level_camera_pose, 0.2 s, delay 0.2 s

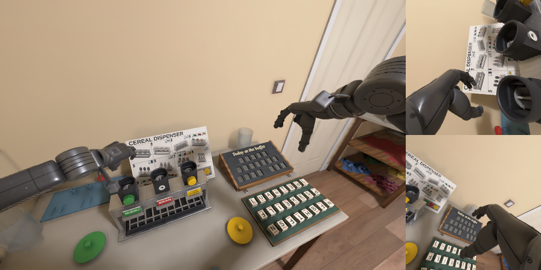R 257 238 374, -2 98 17, -24 -17 96, 89, tips 15 -6 125, 24 98 126, 6 99 126, -10 40 66, -22 39 59. L -321 414 448, -37 81 45, -57 18 -80, 53, tips 15 -13 124, 24 -81 125, 6 -81 125, -10 -41 66, -22 -39 60. Base. Head 8 32. Camera 677, 0 54 84, 100 0 0
R564559344498598517476483596089t500500500i500500500m500500500r500500500l500500500 L420604362463581545443518420053t500500500i500500500m500500500r500500500l500500500 B500500500 E500500

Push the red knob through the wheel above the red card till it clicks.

Ri500501500m500501500 L401618370472592528458515411054r500500499
